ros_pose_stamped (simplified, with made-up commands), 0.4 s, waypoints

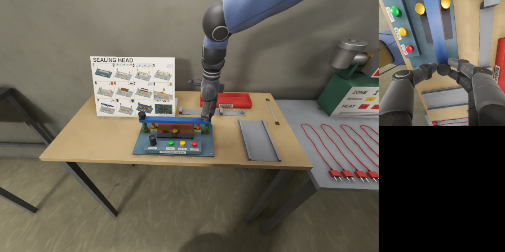R 671 -125 123, 0 1 -100, 93 -36 0, 23, tips 0 -21 176, 15 23 177, -15 26 177. Base. Head -4 43. Camera 138 -10 574, 72 -5 -69, -7 -100 0
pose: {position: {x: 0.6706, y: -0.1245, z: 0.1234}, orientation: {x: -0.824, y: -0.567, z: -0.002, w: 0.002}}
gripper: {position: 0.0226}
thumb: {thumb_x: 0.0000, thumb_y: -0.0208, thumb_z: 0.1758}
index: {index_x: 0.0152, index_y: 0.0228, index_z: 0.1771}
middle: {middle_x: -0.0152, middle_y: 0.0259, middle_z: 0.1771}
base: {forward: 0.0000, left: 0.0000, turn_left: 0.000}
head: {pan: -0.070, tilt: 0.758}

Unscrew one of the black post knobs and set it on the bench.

pose: {position: {x: 0.6686, y: -0.1256, z: 0.1239}, orientation: {x: -0.884, y: -0.468, z: 0.000, w: -0.001}}
gripper: {position: 0.0261}
thumb: {thumb_x: 0.0000, thumb_y: -0.0228, thumb_z: 0.1758}
index: {index_x: 0.0152, index_y: 0.0253, index_z: 0.1773}
middle: {middle_x: -0.0152, middle_y: 0.0286, middle_z: 0.1772}
base: {forward: 0.0000, left: 0.0001, turn_left: 0.000}
